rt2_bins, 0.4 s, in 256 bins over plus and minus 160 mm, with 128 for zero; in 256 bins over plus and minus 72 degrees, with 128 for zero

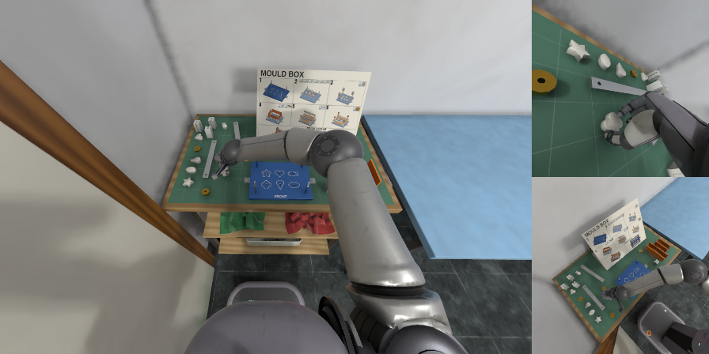R 552 161 794, 0 -1 -100, 75 66 0, 13, tips 13 21 104, 13 56 105, 5 37 60, -8 34 53. Base. Head 0 54. Camera 124 -1 1349, 58 0 -81, 0 -100 0

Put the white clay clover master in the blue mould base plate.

0 115 92 151 128 128 129 254 127 124 129 127 132 130 128 128 126 128 128 126 128 128 128 128 128
